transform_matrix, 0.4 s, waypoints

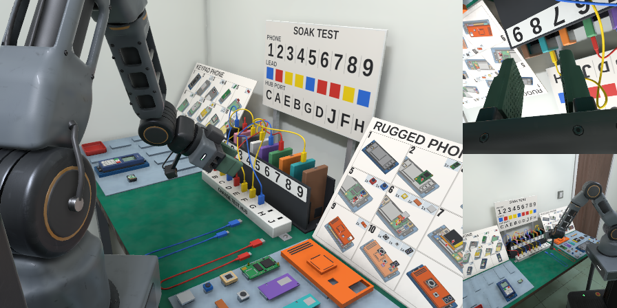R 472 -206 971, 30 -76 -58, 95 25 17, 38. Base. Camera -269 -231 1307, 92 3 -39, 3 -100 0
matrix: -0.018 0.953 0.304 0.472 0.600 0.253 -0.759 -0.206 -0.800 0.169 -0.576 0.971; gripper: 0.038
base: 0.000 0.000 0.000

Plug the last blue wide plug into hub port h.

matrix: -0.224 0.835 0.503 0.475 0.350 0.551 -0.758 -0.214 -0.910 0.006 -0.415 0.879
